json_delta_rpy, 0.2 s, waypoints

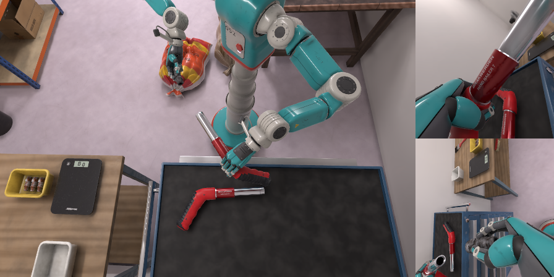R 331 -4 1099, 42 91 0, 48 -22 -85, 12, tips 10 20 82, 15 39 82, 4 44 83, -7 28 37, -14 28 34. L 411 293 1071, 46 -5 -89, -88 7 -46, 0, tips 10 -26 79, 14 -36 80, 3 -34 79, -8 -39 77, -18 -53 73. Camera 516 388 1685, -18 -28 -94, -73 68 -6

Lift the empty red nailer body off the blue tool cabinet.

{"right": {"position": {"x": -0.3, "y": -0.2, "z": 0.2}, "rotation": {"roll": 0.1, "pitch": 0.0, "yaw": 0.0}, "grip": 0.00, "thumb": {"thumb_x": 1.9, "thumb_y": 12.0, "thumb_z": -4.0}, "index": {"index_x": -0.3, "index_y": -3.7, "index_z": -0.9}, "middle": {"middle_x": -0.4, "middle_y": -8.4, "middle_z": -3.2}, "ring": {"ring_x": -0.1, "ring_y": 0.1, "ring_z": -0.1}, "little": {"little_x": 0.3, "little_y": 0.0, "little_z": 0.0}}, "left": {"position": {"x": 20.8, "y": -47.9, "z": 7.6}, "rotation": {"roll": 2.0, "pitch": -4.5, "yaw": -7.6}, "thumb": {"thumb_x": 3.5, "thumb_y": -24.9, "thumb_z": -14.9}, "index": {"index_x": -1.0, "index_y": 12.2, "index_z": -4.2}, "middle": {"middle_x": 0.0, "middle_y": 0.2, "middle_z": -0.1}, "ring": {"ring_x": 0.3, "ring_y": 3.3, "ring_z": -1.2}, "little": {"little_x": 0.7, "little_y": 0.4, "little_z": 0.6}}}
